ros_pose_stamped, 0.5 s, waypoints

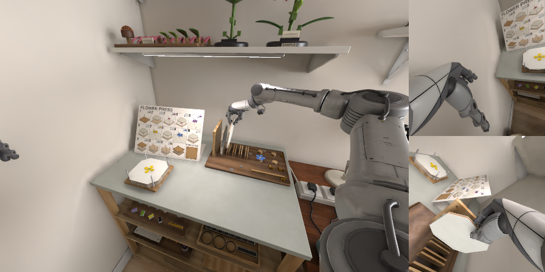R 723 -515 213, 31 -6 -95, 70 69 18, 1, tips 17 42 135, 26 59 135, 7 59 135, -11 46 61. L 602 299 305, 0 0 -100, -100 0 0, 104, tips 9 10 133, 25 -112 135, 6 -113 135, -11 -113 131. Base. Head -27 30. Camera 136 -41 557, 77 -39 -51, -45 -89 0
right_pose: {position: {x: 0.7231, y: -0.5151, z: 0.2133}, orientation: {x: 0.391, y: 0.907, z: 0.034, w: 0.155}}
right_gripper: {position: 0.0014}
right_thumb: {thumb_x: 0.0170, thumb_y: 0.0416, thumb_z: 0.1350}
right_index: {index_x: 0.0259, index_y: 0.0590, index_z: 0.1349}
right_middle: {middle_x: 0.0066, middle_y: 0.0593, middle_z: 0.1346}
right_ring: {ring_x: -0.0108, ring_y: 0.0459, ring_z: 0.0606}
left_pose: {position: {x: 0.6025, y: 0.2987, z: 0.3054}, orientation: {x: 0.707, y: -0.707, z: -0.002, w: 0.000}}
left_gripper: {position: 0.1037}
left_thumb: {thumb_x: 0.0088, thumb_y: 0.0099, thumb_z: 0.1331}
left_index: {index_x: 0.0249, index_y: -0.1125, index_z: 0.1348}
left_middle: {middle_x: 0.0065, middle_y: -0.1126, middle_z: 0.1353}
left_ring: {ring_x: -0.0114, ring_y: -0.1133, ring_z: 0.1313}
base: {forward: 0.0000, left: 0.0000, turn_left: 0.000}
head: {pan: -0.467, tilt: 0.528}

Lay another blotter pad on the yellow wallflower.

right_pose: {position: {x: 0.7147, y: -0.5234, z: 0.2309}, orientation: {x: 0.390, y: 0.907, z: 0.031, w: 0.154}}
right_gripper: {position: 0.0000}
right_thumb: {thumb_x: 0.0191, thumb_y: 0.0578, thumb_z: 0.1296}
right_index: {index_x: 0.0245, index_y: 0.0533, index_z: 0.1327}
right_middle: {middle_x: 0.0061, middle_y: 0.0527, middle_z: 0.1316}
right_ring: {ring_x: -0.0116, ring_y: 0.0471, ring_z: 0.0600}
left_pose: {position: {x: 0.6023, y: 0.2980, z: 0.3057}, orientation: {x: 0.707, y: -0.707, z: -0.002, w: 0.000}}
base: {forward: 0.0004, left: 0.0002, turn_left: 0.001}
